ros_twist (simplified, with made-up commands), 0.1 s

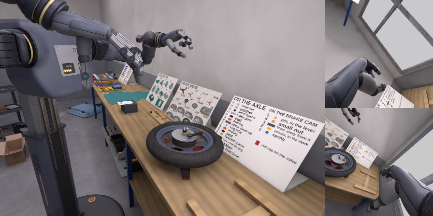R 470 -241 459, 21 15 -97, 79 55 26, 96, tips 15 -11 124, 21 103 125, 4 105 126, -13 105 122, -28 103 103. L 550 170 506, 72 -27 -64, -60 21 -77, 16, tips 15 -25 124, 15 -68 125, 7 -44 74, -10 -40 66, -21 -39 59. Base. Camera 694 -568 523, -29 89 -34, 95 32 2

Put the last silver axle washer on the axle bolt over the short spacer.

right_twist: {linear: {x: 0.000, y: 0.000, z: 0.000}, angular: {x: 0.00, y: 0.00, z: 0.00}}
right_gripper: {position: 0.096}
right_thumb: {thumb_x: 0.000, thumb_y: 0.000, thumb_z: 0.000}
right_index: {index_x: 0.000, index_y: 0.000, index_z: 0.000}
right_middle: {middle_x: 0.000, middle_y: 0.000, middle_z: 0.000}
right_ring: {ring_x: 0.000, ring_y: 0.000, ring_z: 0.000}
right_little: {little_x: 0.000, little_y: 0.000, little_z: 0.000}
left_twist: {linear: {x: -0.002, y: 0.004, z: -0.011}, angular: {x: 0.01, y: 0.03, z: -0.06}}
left_gripper: {position: 0.016}
left_thumb: {thumb_x: 0.000, thumb_y: 0.000, thumb_z: 0.000}
left_index: {index_x: 0.000, index_y: 0.000, index_z: 0.000}
left_middle: {middle_x: 0.000, middle_y: 0.000, middle_z: 0.000}
left_ring: {ring_x: 0.000, ring_y: 0.000, ring_z: 0.000}
left_little: {little_x: 0.000, little_y: 0.000, little_z: 0.000}
cmd_vel: {linear: {x: 0.000, y: 0.000}, angular: {z: 0.00}}
